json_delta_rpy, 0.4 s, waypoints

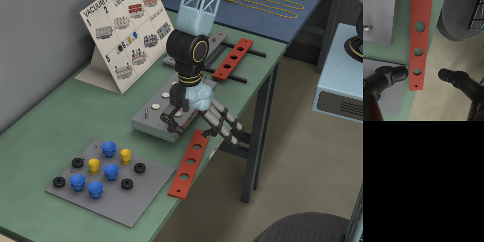R 469 261 103, -12 -1 -99, -99 -11 12, 51, tips 0 -38 160, 30 125 157, 0 36 162, -30 122 159. Base. Camera 105 1472 1144, 25 -75 -62, -93 -35 5

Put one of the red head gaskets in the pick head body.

{"arm": {"position": {"x": 1.8, "y": -1.8, "z": -103.2}, "rotation": {"roll": -0.3, "pitch": -0.3, "yaw": -1.5}, "thumb": {"thumb_x": 0.0, "thumb_y": -0.2, "thumb_z": 0.1}, "index": {"index_x": 0.0, "index_y": -0.2, "index_z": 0.1}, "middle": {"middle_x": 0.0, "middle_y": 0.4, "middle_z": 0.7}, "ring": {"ring_x": 0.0, "ring_y": 4.0, "ring_z": -3.1}}, "base": {"forward": -0.1, "left": 0.0, "turn_left": 0.0}}
